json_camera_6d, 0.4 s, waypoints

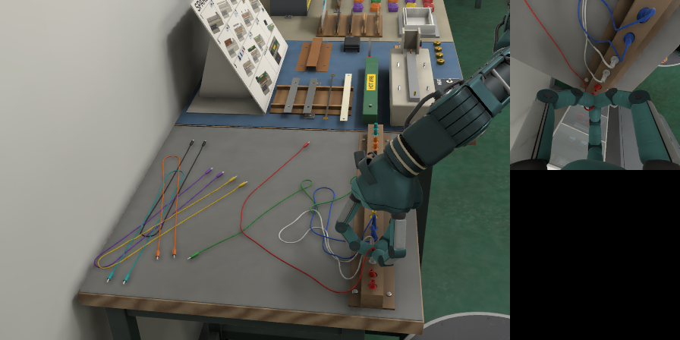R 176 130 919, -10 91 39, 97 18 -18, 0, tips 0 -8 136, 5 3 136, -9 5 135. Base. Camera 677, -6 -84 -54
{"arm": {"position": [0.176, 0.130, 0.919], "rotation": [0.231, -0.363, 0.903, 0.968, 0.177, -0.177], "gripper": 0.000, "thumb": [0.000, -0.008, 0.136], "index": [0.005, 0.003, 0.136], "middle": [-0.009, 0.005, 0.135]}, "base": [0.000, 0.000, 0.000]}

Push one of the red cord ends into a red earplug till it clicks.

{"arm": {"position": [0.176, 0.131, 0.918], "rotation": [0.231, -0.349, 0.908, 0.967, 0.189, -0.173], "gripper": 0.000, "thumb": [0.000, 0.003, 0.128], "index": [-0.007, -0.003, 0.125], "middle": [0.006, -0.004, 0.124]}, "base": [0.000, 0.000, 0.000]}
